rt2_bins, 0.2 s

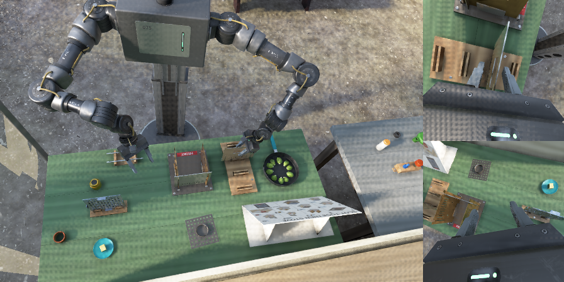R 574 -56 317, 43 38 -82, 66 -75 0, 70. L 379 401 128, 8 -42 -91, -98 -19 0, 40. Base. Camera 1062 110 1460, -48 9 -87, -1 99 11

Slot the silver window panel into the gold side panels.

0 128 128 128 128 128 128 93 128 128 127 128 128 128 161 128 128 128
